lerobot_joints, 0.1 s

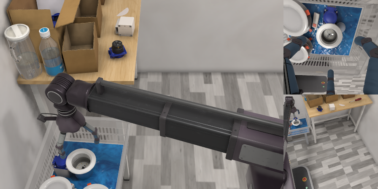R joints -72 154 188 0 -90 101, 297 742 566, 1 0 -100, 87 -49 1, 118, tips 0 -67 147, 58 33 147, -58 33 147. Torso joints 332. Camera -395 455 1507, 69 6 -72, 5 -100 -4
{"j1.pos": -71.7, "j2.pos": 153.7, "j3.pos": 188.0, "j4.pos": -0.4, "j5.pos": -89.9, "j6.pos": 101.2, "grip.pos": 83, "thumb_x.pos": 0.0, "thumb_y.pos": -67.3, "thumb_z.pos": 146.8, "index_x.pos": 57.6, "index_y.pos": 33.3, "index_z.pos": 146.6, "middle_x.pos": -58.2, "middle_y.pos": 33.3, "middle_z.pos": 146.7, "t1.pos": 331.9}

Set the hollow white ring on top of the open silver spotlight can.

{"j1.pos": -71.7, "j2.pos": 153.9, "j3.pos": 188.2, "j4.pos": -0.3, "j5.pos": -89.9, "j6.pos": 101.2, "grip.pos": 83, "thumb_x.pos": 0.0, "thumb_y.pos": -67.4, "thumb_z.pos": 146.8, "index_x.pos": 57.9, "index_y.pos": 33.6, "index_z.pos": 146.5, "middle_x.pos": -58.4, "middle_y.pos": 33.6, "middle_z.pos": 146.7, "t1.pos": 341.5}
